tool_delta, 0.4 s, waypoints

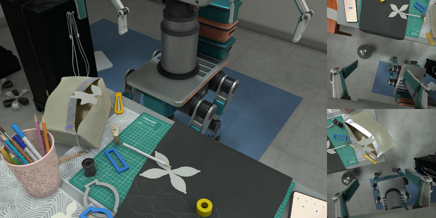R -170 395 803, 0 100 0, -81 0 59, 144. L 236 345 674, 0 100 0, -81 0 59, 144. Camera 619, 0 66 75, 100 0 0

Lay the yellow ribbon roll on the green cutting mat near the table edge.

L512498505500500500480
